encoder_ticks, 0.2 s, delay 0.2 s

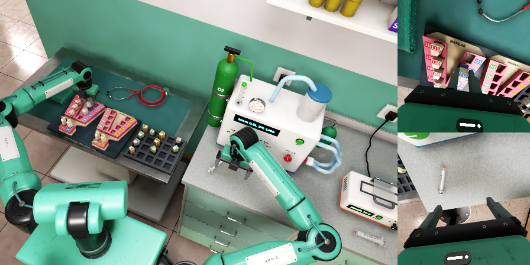R joints 105 55 -88 114 -77 99 -121, 512 -264 257, 0 0 -100, 0 -100 0, 110. L joints 93 56 -101 72 94 -83 22, 671 494 90, -1 0 -100, 12 -99 0, 22. Torso joints 530. Camera -79 -243 1248, 57 13 -81, 36 -93 11
3241,2678,1044,3339,1176,3178,676,110,3103,2685,904,2862,3121,1104,2300,22,530

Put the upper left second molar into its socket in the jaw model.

3241,2678,1044,3340,1176,3178,676,110,3101,2685,905,2863,3120,1106,2301,18,530
